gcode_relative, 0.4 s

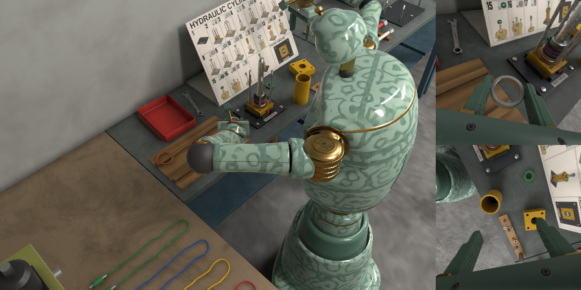R 305 -409 298, 1 1 -100, 83 -56 0, 80. L 446 -72 91, 32 -81 -50, -93 -37 0, 47. Base. Camera -11 1058 1271, 29 -62 -73, -92 -39 -4

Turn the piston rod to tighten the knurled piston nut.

T2 G91 G1 X-12.4 Y-52.4 Z90.3 A0.0 B0.0 C0.0 S37.1
